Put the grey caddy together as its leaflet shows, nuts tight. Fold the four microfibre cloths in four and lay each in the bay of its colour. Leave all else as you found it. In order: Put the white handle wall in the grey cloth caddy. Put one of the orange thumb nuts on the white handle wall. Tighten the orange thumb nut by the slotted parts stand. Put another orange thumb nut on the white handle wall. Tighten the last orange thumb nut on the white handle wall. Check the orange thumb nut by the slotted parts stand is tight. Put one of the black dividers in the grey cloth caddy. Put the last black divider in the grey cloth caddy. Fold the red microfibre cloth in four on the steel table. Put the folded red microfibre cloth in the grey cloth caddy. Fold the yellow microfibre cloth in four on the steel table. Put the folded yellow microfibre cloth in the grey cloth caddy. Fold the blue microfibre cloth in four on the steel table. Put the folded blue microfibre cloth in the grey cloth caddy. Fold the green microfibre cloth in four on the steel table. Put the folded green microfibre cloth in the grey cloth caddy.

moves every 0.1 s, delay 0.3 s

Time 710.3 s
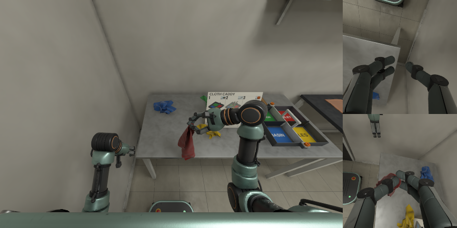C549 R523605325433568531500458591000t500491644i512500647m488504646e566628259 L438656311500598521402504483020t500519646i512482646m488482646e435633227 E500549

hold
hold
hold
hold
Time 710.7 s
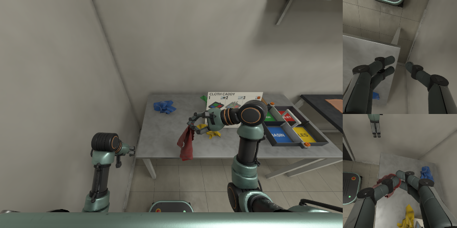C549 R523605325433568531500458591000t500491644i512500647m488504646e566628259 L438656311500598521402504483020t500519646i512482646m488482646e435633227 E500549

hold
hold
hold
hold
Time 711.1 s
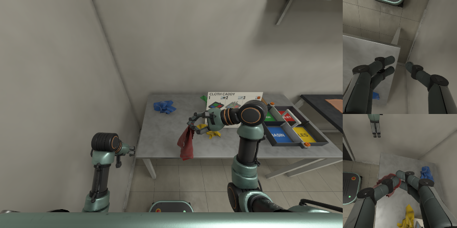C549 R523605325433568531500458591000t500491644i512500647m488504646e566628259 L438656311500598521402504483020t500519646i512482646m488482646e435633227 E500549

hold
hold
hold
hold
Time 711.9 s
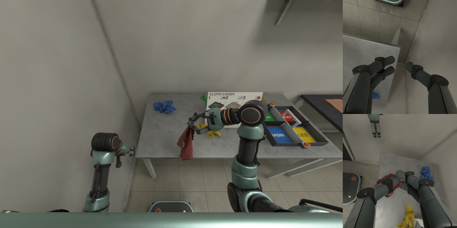C549 R523605325433568531500458591000t500491644i512500647m488504646e566628259 L438656311500598521402504483020t500519646i512482646m488482646e435633227 E500549

hold
hold
R500499502498502501500 L502498502499497497500t500503500i500497500m500497500
R499500505496505501500 L504497506497494493500
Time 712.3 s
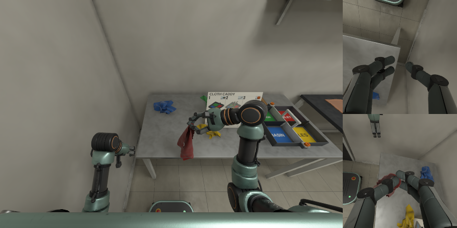C549 R523605325433568531500458591000t500491644i512500647m488504646e566628259 L438656311500598521402504483020t500519646i512482646m488482646e435633227 E500549

R499500509494507502500 L506497510496491490500i500497500
R498500511492508502500 L507497512495489489500
R498500511492508502500 L508495512495488488500
R499499511492508502500 L508495511495488488500
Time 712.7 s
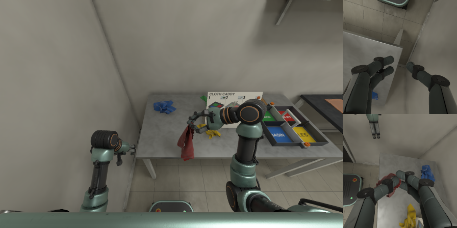C549 R522605327434568532506462592000t500491644i512500647m488504646e564628261 L440655314507598518404511476025t500522646i512480646m488480646e431633232 E500549

R500499511492509503500 L508495511495488487500
R499499511492509503500 L508495512495488487500
R499500510493509502500 L508495512495488488500
R499500511493509502500 L508496512495488488500
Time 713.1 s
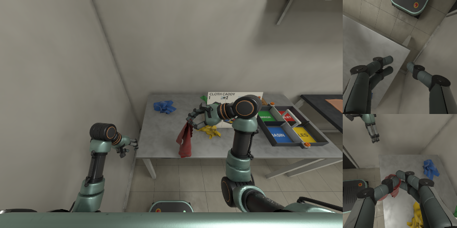C549 R522605332435570531518474595000t500491644i512500647m488504646e561626265 L443654319521597513412524458026t500522646i512479646m488479646e424631240 E500549

R499500511492509503500 L508496511495488487500
R499500511492508503500 L508496511495488487500
R499499511492508503500 L508496511495488488500
R499499511492509502500 L509496511496488488500
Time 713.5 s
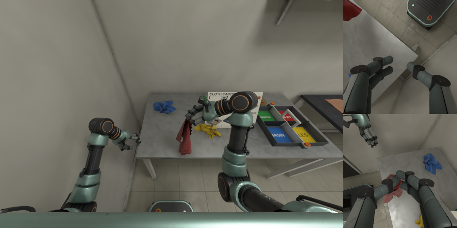C549 R521606337437571532530485594000t500491644i512500647m488504646e558625268 L447652324535593510426534442026t500522646i512479646m488479646e419629245 E500549

R499500511492509502500 L509495512496488487500
R499500511493509502500 L508496511495489488500
R499500511492509503500 L509497512494489488500
R499499511492509503500 L511498512494489488500
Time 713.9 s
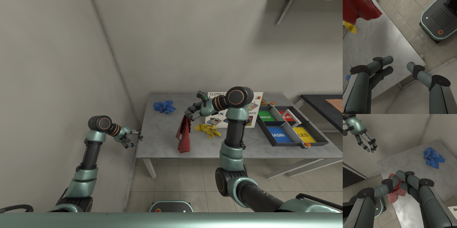C549 R521606342438572530542497591000t500491644i512500647m488504646e556623272 L451651329549586511444541429026t500522646i512479646m488479646e416628248 E500549

R500499511492508503500 L512500513493489488500
R500500511493508502500 L513501513492490488500
R500500512493509502500 L513502513491490488500
R499500511492509503500 L513502513491490488500
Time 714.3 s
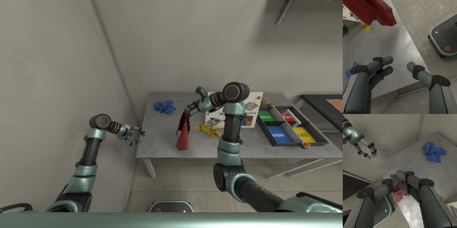C549 R520606347439573530552510585000t500491644i512500647m488504646e555621275 L455650334561578512463542417026t500522646i512479646m488479646e416627251 E500549

R499499511492509503500 L513502513491490488500
R499499511492509503500 L514502513491490488500
R499499511492509502500 L514502513492490489500
R499499511493508502500 L513502513492491489500
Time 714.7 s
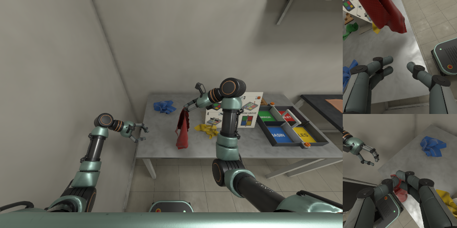C549 R520606352440574529561519577000t500491644i512500647m488504646e554619278 L460651339571569512480536409026t500522646i512479646m488479646e418627254 E500549

R499499511493508503500 L513502513491490488500
R499500511492509503500 L513502513491490488500
R500500511492509502500 L513502513491490489500
R499499511492509502500 L514502513491490489500
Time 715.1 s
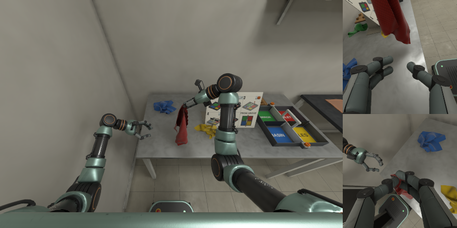C549 R519607357441576528569529567000t500491644i512500647m488504646e553616281 L465652345580559514497526404026t500522646i512479646m488479646e421627257 E500549

R499500511492509503500 L514502512491490488500
R499500511493508503500 L513502512492490488500
R500499509494507502500 L511501510493492491500
R500499506495505501500 L509501507495494493500
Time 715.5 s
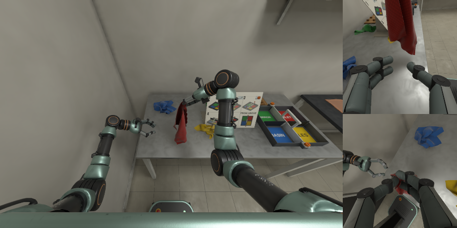C549 R519607363441577526576541551000t500491644i512500647m488504646e553612286 L472653352587545519517510402026t500522646i512479646m488479646e425626261 E500549

R500499502497503501500 L505500504497496496500
hold
hold
hold
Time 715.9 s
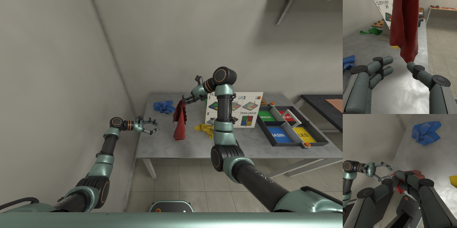C549 R518607366441577524578546543000t500491644i512500646m488504646e553610288 L475654356590537524526500403026t500522646i512479646m488479646e427626262 E500549

hold
hold
R501499499
hold
